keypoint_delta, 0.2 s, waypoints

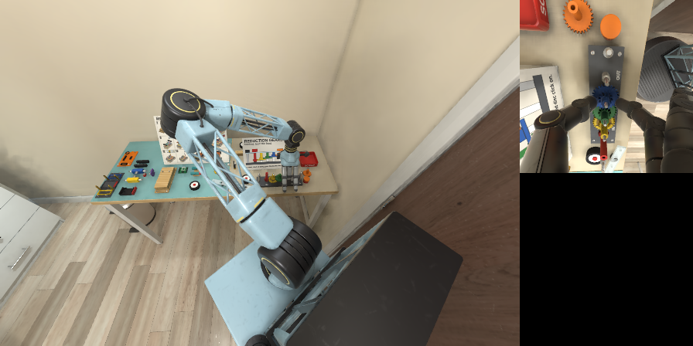R 152 757 631, 0 100 -5, 4 -5 -100, 30, tips 0 -28 176, 30 116 165, 0 26 178, -30 125 157. Base. Camera 1634, 0 77 64, 100 0 0

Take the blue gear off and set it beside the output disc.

R500500500500500496499500505t500503500i500509492m500497500r500499500 B500500500
